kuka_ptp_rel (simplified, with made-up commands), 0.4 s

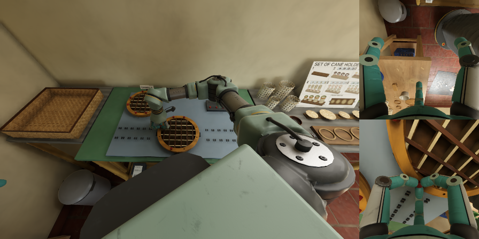R joints 70 31 -90 94 -138 97 67, 493 -144 39, 0 0 -100, -85 53 0, 8, tips 0 -11 131, 10 6 132, -11 6 131. L joints 114 77 -95 120 -123 129 -93, 358 402 317, 0 0 -100, 0 -100 0, 142, tips 0 82 147, 71 -41 147, -71 -41 147. Torso joints 417. Base. Head -30 53. Camera 87 -36 645, 52 -31 -80, -51 -86 0

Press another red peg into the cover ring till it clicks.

R: PTP_REL {A1 0.70, A2 0.20, A3 0.07, A4 0.78, A5 0.21, A6 0.71, A7 0.13}
R: GRIP(10.8)
R: SET_thumb({thumb_x 0.0, thumb_y -15.0, thumb_z 9.8})
R: SET_index({index_x 21.2, index_y 11.9, index_z 17.3})
R: SET_middle({middle_x -20.5, middle_y 11.9, middle_z 17.1})
L: PTP_REL {A1 0.07, A2 0.13, A3 0.02, A4 0.14, A5 -0.01, A6 0.07, A7 -0.02}
